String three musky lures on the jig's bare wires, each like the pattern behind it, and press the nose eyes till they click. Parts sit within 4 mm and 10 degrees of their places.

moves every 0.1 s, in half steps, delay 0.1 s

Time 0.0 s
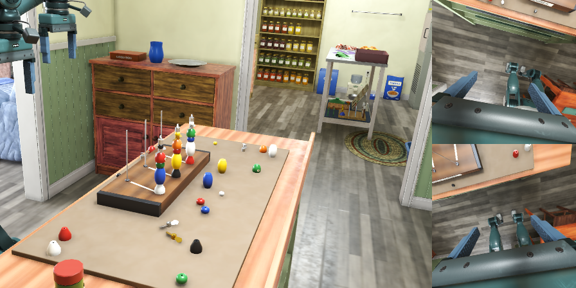C519 R388563477500600500470500404110e350524415 L386555561500600500470500404110e355504630

hold
B502501500
B506505500
B511511500
B517516500
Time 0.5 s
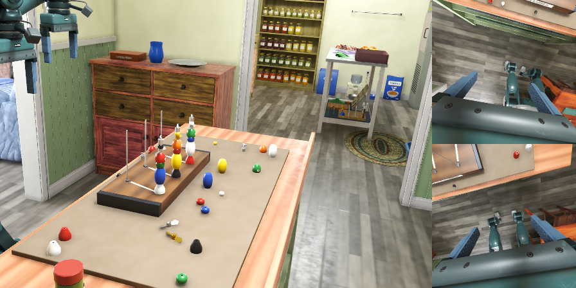C519 R390563478500600500470500404110e351524415 L388555562500600500470500404110e356504630

B522521500
B527525500
B531529500
B534531500
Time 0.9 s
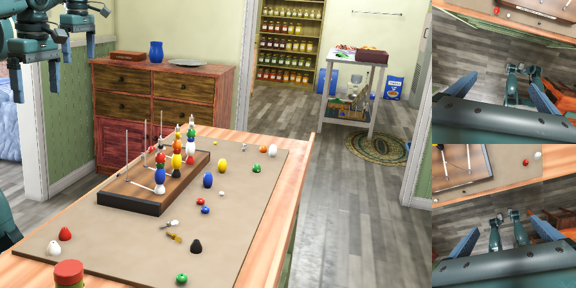C519 R403563484500600500470500404110e362524421 L401555568500600500470500404110e368504636

B536533500
B537535500
B538536500
B539536500
